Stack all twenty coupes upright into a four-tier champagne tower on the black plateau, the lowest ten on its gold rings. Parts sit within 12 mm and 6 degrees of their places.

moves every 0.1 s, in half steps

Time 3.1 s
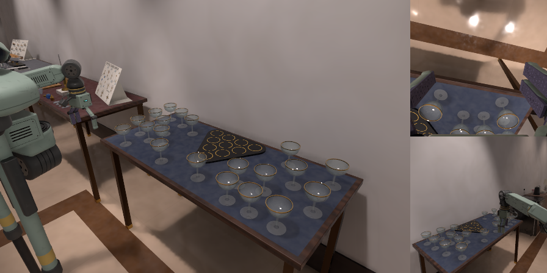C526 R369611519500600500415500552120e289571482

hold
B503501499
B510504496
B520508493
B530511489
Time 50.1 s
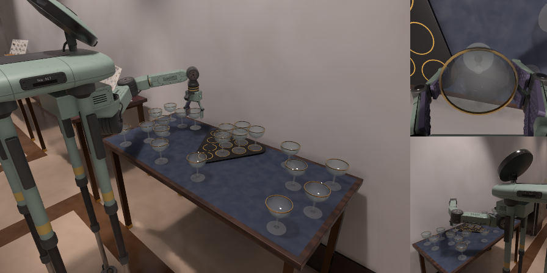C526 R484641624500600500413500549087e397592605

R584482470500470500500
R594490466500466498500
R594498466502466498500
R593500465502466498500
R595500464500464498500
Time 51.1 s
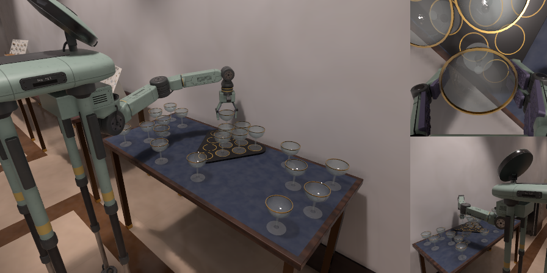C526 R530641608499600500400499492087e442590591

R515510495500494498500
hold
hold
hold
R501518494
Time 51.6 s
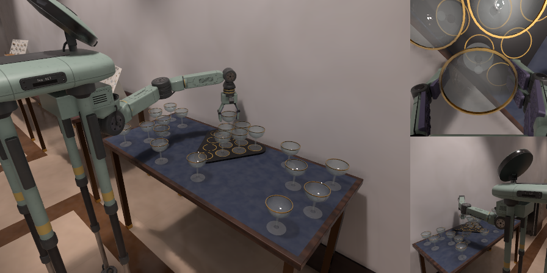C526 R532642607500600500401500490087e443591590

R502534490
R502538492
R499528496
R498520498
R500514500500500500519
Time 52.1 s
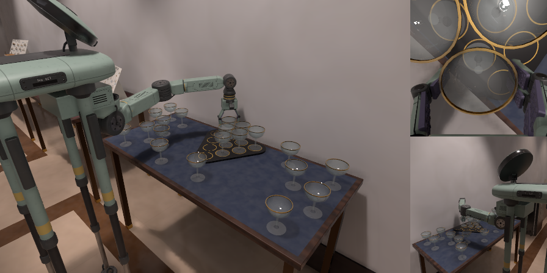C526 R532650606500600500401500490087e443595591

R500506500
hold
R500502500
hold
hold
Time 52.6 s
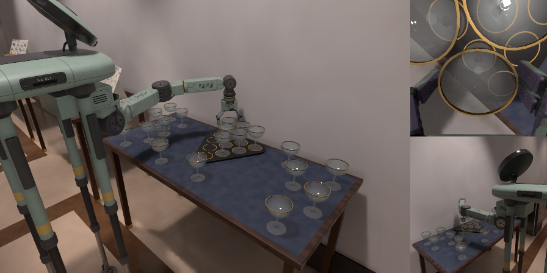C526 R532651606500600500401500490106e443596591

R500496500
R500482500
R500462500
R498438500
R495422503
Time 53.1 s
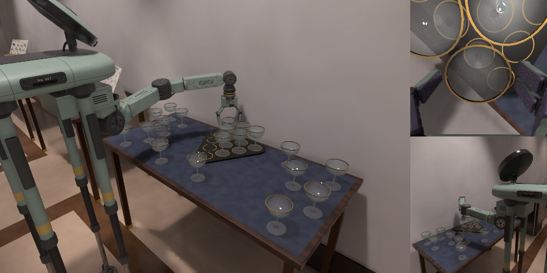C526 R532643606500600500401500490106e443592591

R478422516
R460436529
R440458543
R429482551
R421498560
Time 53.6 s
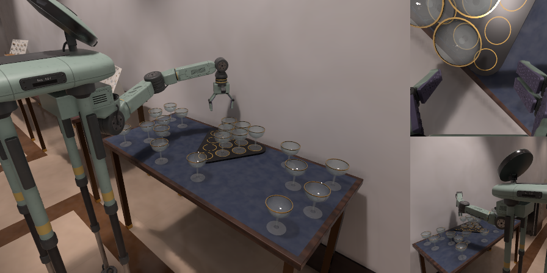C526 R519629615500600500401500490106e432584595

R416506563
R411510566
R412510564
R412510564
R412510564e433516517
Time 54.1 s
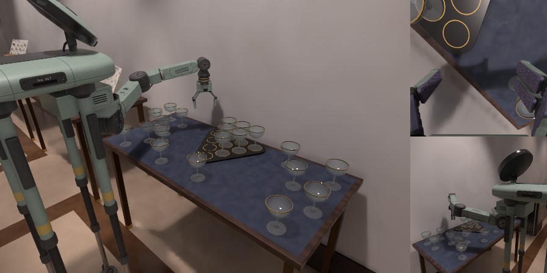C526 R495631632500600500401501490106e411586602

R412510564e438518514
R411512566e435508508
R411516566e438504504
R414516562e446510504
R424518556
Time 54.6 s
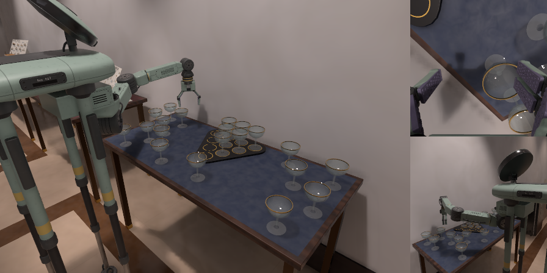C526 R471635649500600500401500490106e394589605

R431518549
R450520537
R469520522
R486512509
hold
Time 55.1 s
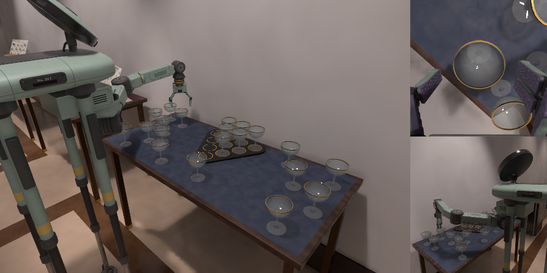C526 R459639658500600500401500490106e387592605

hold
hold
R500520500
R500542500
R500552500
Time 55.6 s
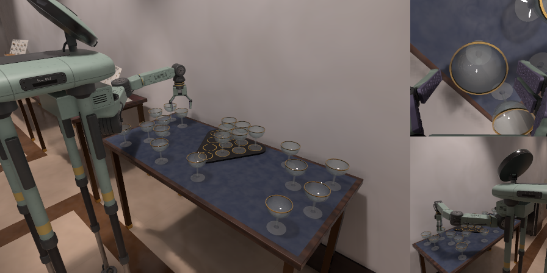C526 R459645658500600500401500490106e387594605

R500550500
R500542500
R500532500500500500473
R500518500
hold
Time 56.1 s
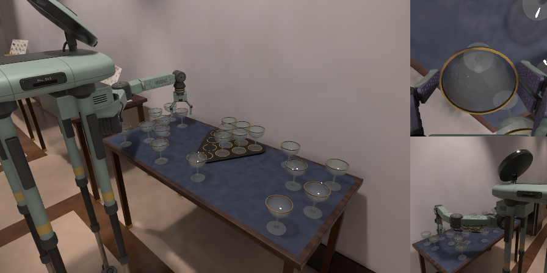C526 R459654658500600500401500490106e386599605

R500502500
hold
hold
R500496500
R500482498
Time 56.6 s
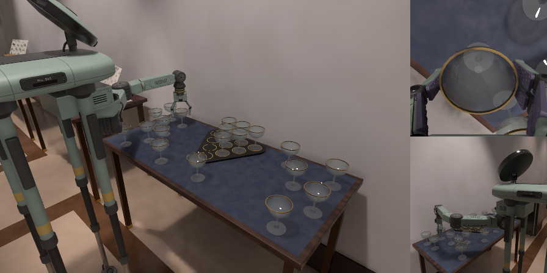C526 R459653658500600500401500490090e386599605

R503464496
R513448486500494500500
R524440472500486500500
R538448453500476500500
R547464440500468500500
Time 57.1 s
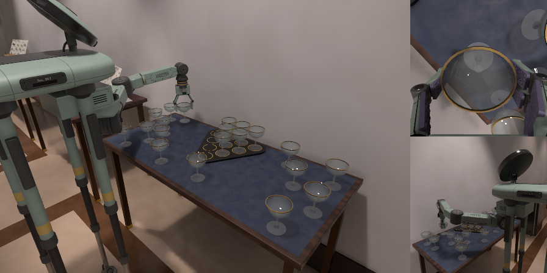C526 R464641652500600500402500479087e388592605

R554484433500466500500
R559494428500464500500
R560498426498464500500
R557498428498464500500
R557498430500464500500
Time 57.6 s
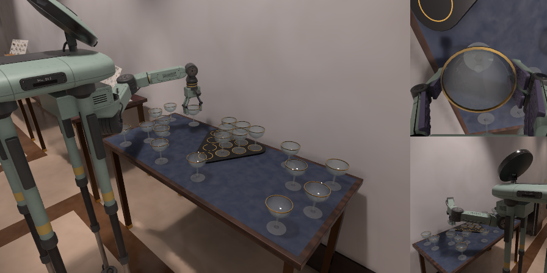C526 R481639630500600500417500445087e395589605

R557500430500464500500
R557500428498464498500
R560500426498462498500
R557500428500464500500
R557500430500464500500
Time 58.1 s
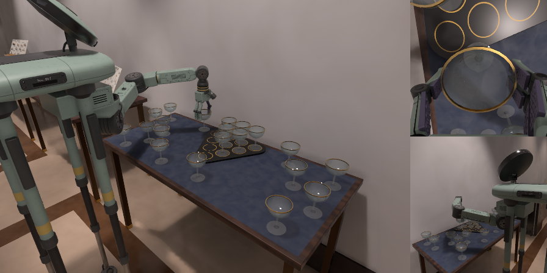C526 R497639611500600500441500420087e407587603

R551502437500468500500
R546506444498472500500
R533512458500480500500
R522516474500486498500
R511510486
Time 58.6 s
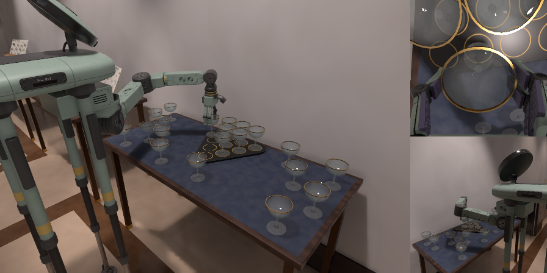C526 R507642599500600500459500409087e417587601

hold
hold
hold
R504516499
R511530498
R510532500
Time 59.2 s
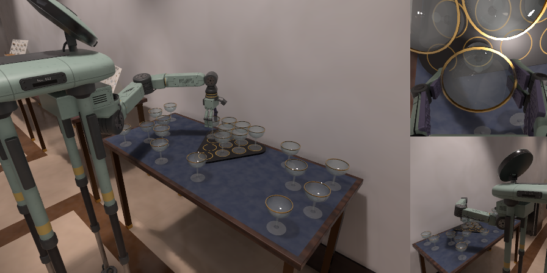C526 R508645599500600500459500409087e418588601

R504526501
R500518500
R500512498500498500519
R500506500
hold
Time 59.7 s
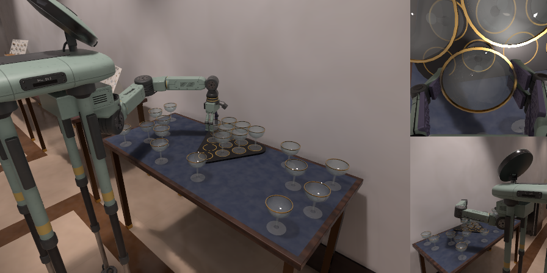C526 R509650599500600500459500409089e418591602

hold
hold
hold
R500498500
R500482500
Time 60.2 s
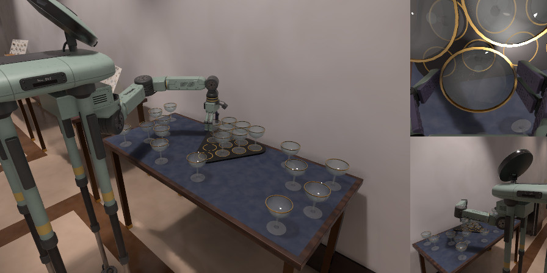C526 R509650599500600500459500409106e418591602

R500464500e502492498
R500440502500502500500e501480496
R495426507
R482426521500508502500
R468436538502514502500
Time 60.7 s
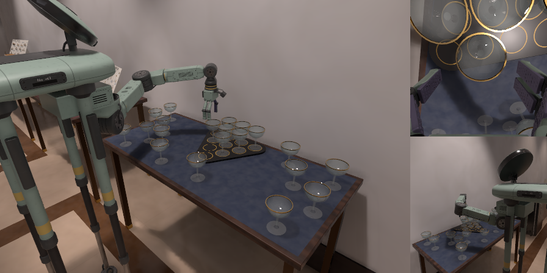C526 R506632602500600500455500411106e417584601

R454460558501520504500
R442480574501524504500
R437498583503526505500
R432506584503528505500
R432510584503528505500
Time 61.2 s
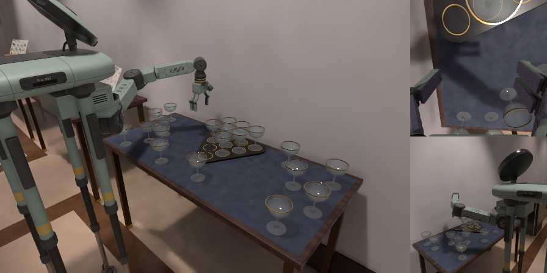C526 R489629623497600503435500424106e406582602

R434512585504528503500
R432510586505528503500
R432508586505528503500
R435508583504528503500
R432510586505530505500
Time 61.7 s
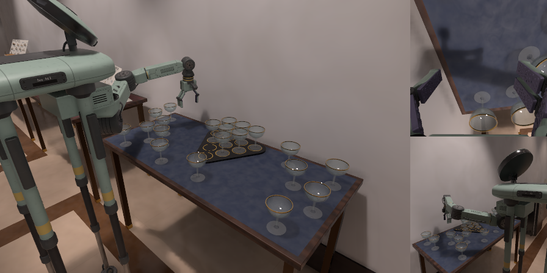C526 R471632646495600507417500444106e394585604

R434510585505528503500
R435510583505528503500
R435510583505528503500
R432510586506528501500
R434508585506528501500
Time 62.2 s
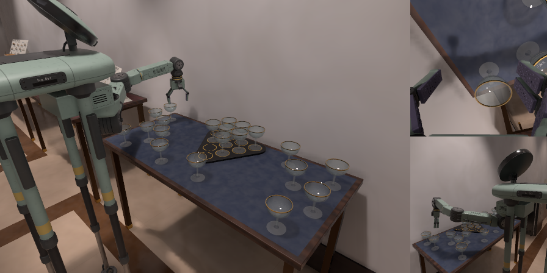C526 R452635670496599513405500469106e387587604

R435508583506528501500
R442510574506526501500
R448514567506522501500
R466516546504516501500
R480516531504510501500
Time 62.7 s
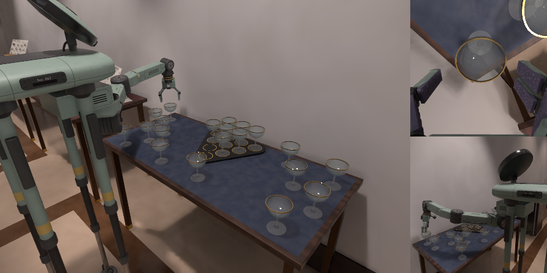C526 R438638687498599516401500489106e386590604

R491510513
R497504504
R502500500500500500500
hold
hold
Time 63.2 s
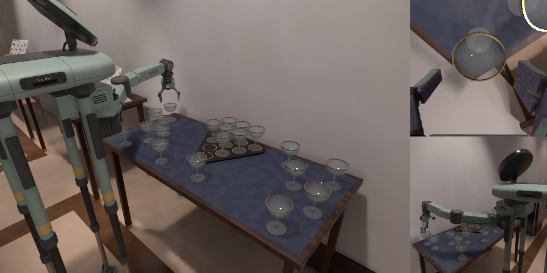C526 R438639688498599517401500490106e386591604

R500520500
R500542498
R500556498
R500552500
R500542500
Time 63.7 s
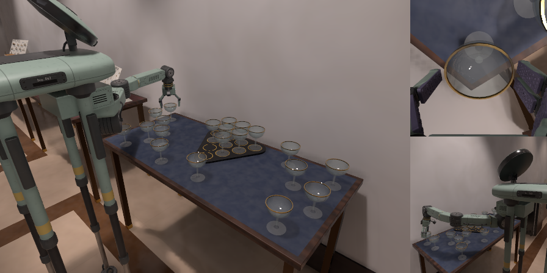C526 R437651688498599517401500490106e385595605

R500530500500500500473
R500518500
R500508500
hold
hold
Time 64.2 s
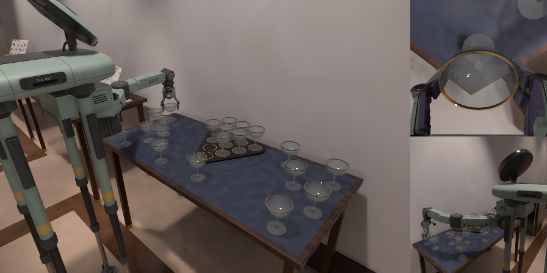C526 R438654688498599517401500490087e384598605

hold
R500496500
R500482500
R502464498500500500490
R513444488
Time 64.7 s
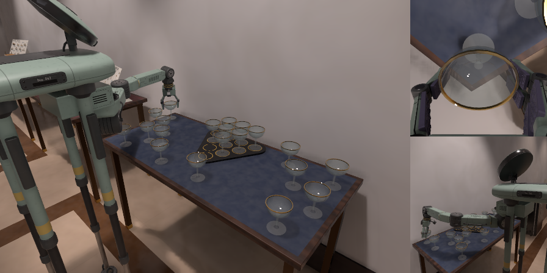C526 R438650688498599517401500490086e385596605

R529436475
R549446459
R563464447
R576482438
R581494430e522500502
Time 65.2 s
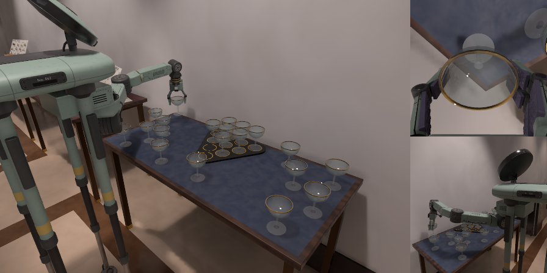C526 R452639676498598517401500490086e387589604

R583498429
R583500429
R585500429
R583500431
R583498431
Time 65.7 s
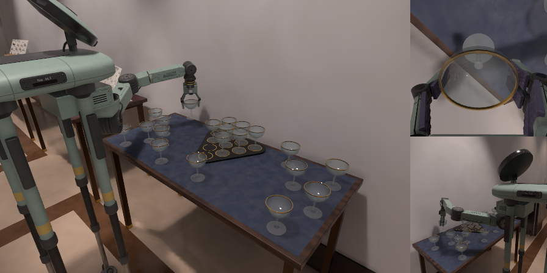C526 R477638655498598517401500489086e397589604

R583498431
R583500429
R583500431
R583500429
R583500431
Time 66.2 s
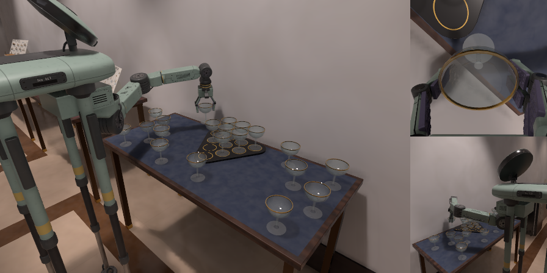C526 R501639636498599517401499490086e413588602

R574504437
R564508445
R547514460
R529516477
R515510489
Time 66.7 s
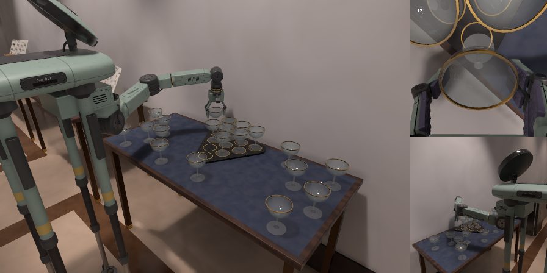C526 R514642625498598517401499490086e426589599

hold
hold
hold
R501518496
R502534490
R502538492
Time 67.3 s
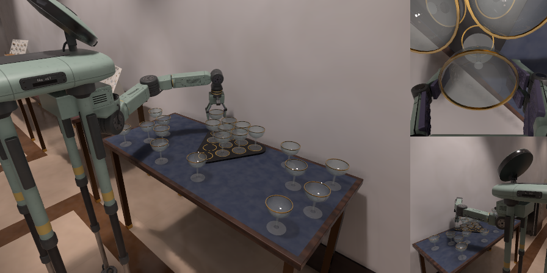C526 R514646624498599517401500490086e426591599

R501530496
R500522498
R500516500500500498519
hold
hold
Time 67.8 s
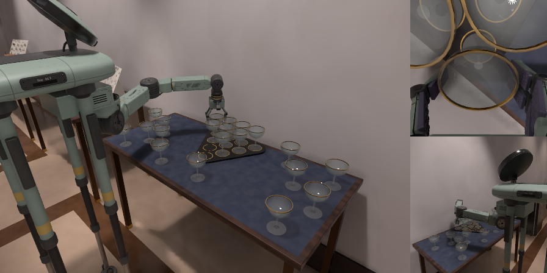C526 R514651623499598517401500490093e426593600

hold
hold
hold
R500498500
R500482500
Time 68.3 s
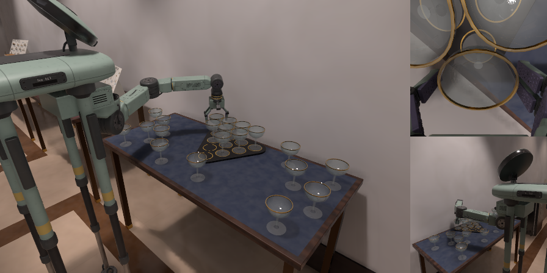C526 R514651623499598517401500490105e426593600

R500460500
R498436500
R493422503
R474420509500502502500
R451432519498504502500e462472507
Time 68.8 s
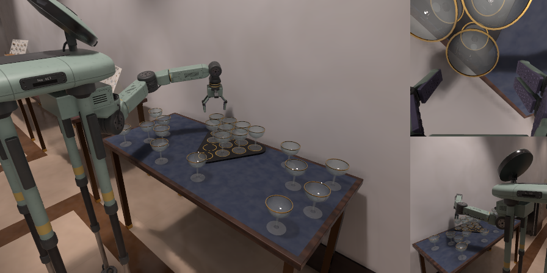C526 R510632624498599517400500491105e424585599

R429460529496504499500e437490518
R413486536494504499500
R402500540494504501500
R398506541494506501500
R400510541494506501500
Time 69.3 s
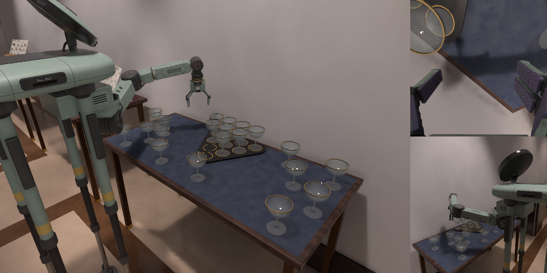C526 R485629634500599513400501496105e402584603

R396512542494504501500
R398512541494504501500
R398510541494506501500
R398510541494506501500
R398510541496504501500
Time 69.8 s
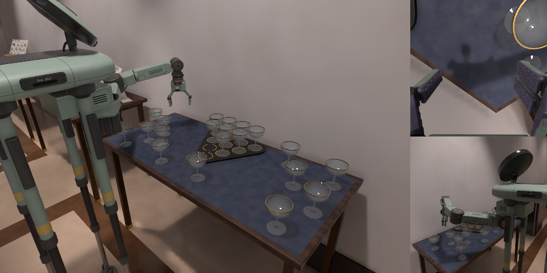C526 R457632645501600507400501501105e378587603

R396510542495504503500
R394510542493504503500
R396510542494506501500
R398510541494506501500
R405512538496504501500
